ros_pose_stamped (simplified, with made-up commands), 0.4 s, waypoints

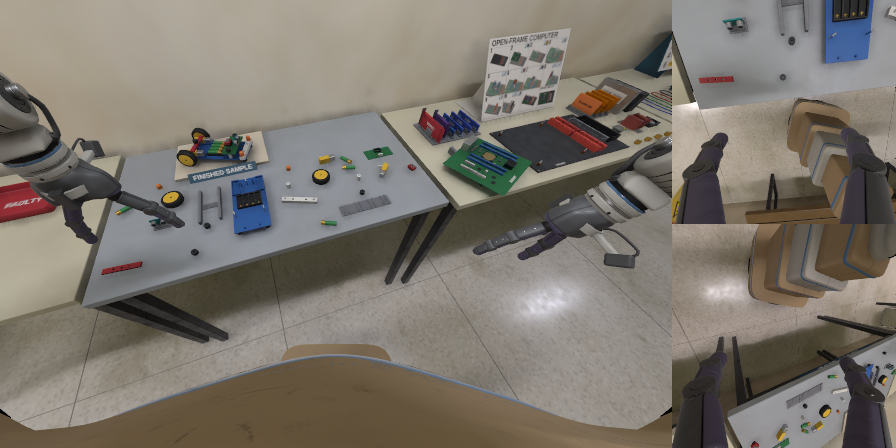R 307 -332 976, -1 42 -91, -14 90 42, 126, tips 0 -74 146, 0 74 147. L 331 376 1021, 0 0 -100, 24 -97 0, 126, tips 0 75 146, 0 -74 147. Base. Head 0 54. Camera 92 -1 1373, 58 0 -81, 0 -100 0
right_pose: {position: {x: 0.3070, y: -0.3324, z: 0.9758}, orientation: {x: -0.072, y: 0.973, z: 0.217, w: 0.008}}
right_gripper: {position: 0.1261}
right_thumb: {thumb_x: 0.0000, thumb_y: -0.0744, thumb_z: 0.1461}
right_index: {index_x: 0.0000, index_y: 0.0736, index_z: 0.1467}
left_pose: {position: {x: 0.3310, y: 0.3756, z: 1.0212}, orientation: {x: -0.993, y: -0.120, z: -0.002, w: 0.002}}
left_gripper: {position: 0.1261}
left_thumb: {thumb_x: 0.0000, thumb_y: 0.0745, thumb_z: 0.1460}
left_index: {index_x: 0.0000, index_y: -0.0741, index_z: 0.1465}
base: {forward: 0.0000, left: 0.0000, turn_left: 0.000}
head: {pan: -0.001, tilt: 0.948}

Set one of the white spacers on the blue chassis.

right_pose: {position: {x: 0.3306, y: -0.3830, z: 1.0207}, orientation: {x: -0.001, y: 1.000, z: 0.002, w: -0.001}}
left_pose: {position: {x: 0.3308, y: 0.3760, z: 1.0214}, orientation: {x: -0.993, y: -0.120, z: -0.002, w: 0.002}}
head: {pan: 0.001, tilt: 0.948}
